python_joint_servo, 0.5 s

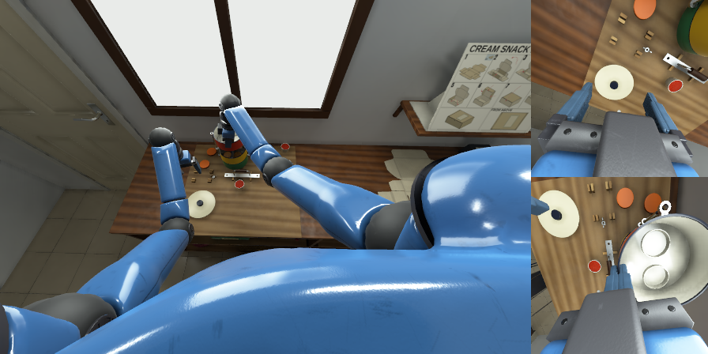R joints -18 47 56 10 -97 -59, 668 14 241, 5 20 -98, 98 -20 0, 4. L joints 0 26 88 0 -114 0, 579 218 211, 0 0 -100, 0 -100 0, 94. Torso joints 784. Base. Camera 95 -17 893, 48 -13 -87, -25 -97 0
right.servo_j([-0.309, 0.812, 0.982, 0.182, -1.685, -1.032])
right.gripper.move(0.004)
left.servo_j([0.004, 0.458, 1.531, 0.000, -1.989, -0.004])
left.gripper.move(0.094)
torso.move(0.784)
base.move(0.000, 0.000, 0.000)

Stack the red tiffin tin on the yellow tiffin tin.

right.servo_j([-0.311, 0.803, 0.966, 0.179, -1.655, -1.036])
right.gripper.move(0.000)
left.servo_j([0.004, 0.457, 1.533, 0.000, -1.990, -0.004])
